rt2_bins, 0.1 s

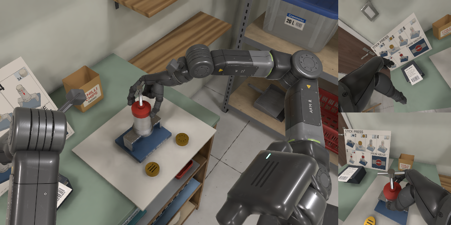R 557 -247 172, 9 59 -81, 99 -15 0, 64, tips 14 7 124, 24 86 125, 6 86 125, -10 40 66, -21 39 60. L 601 91 298, 0 0 -100, -100 0 0, 96, tips 15 12 123, 21 -106 124, 4 -106 125, -13 -107 122, -28 -104 102. Base. Camera 199 253 858, 31 -58 -76, -87 -49 2

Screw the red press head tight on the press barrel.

0 129 128 128 129 128 155 84 128 128 128 128 128 128 128 128 128 128 128 128 128 128 128 128 128 128 128 128 128 0 128 128 128 128 128 128 128 128 128 128 128 128 128 128 128 128 128 128
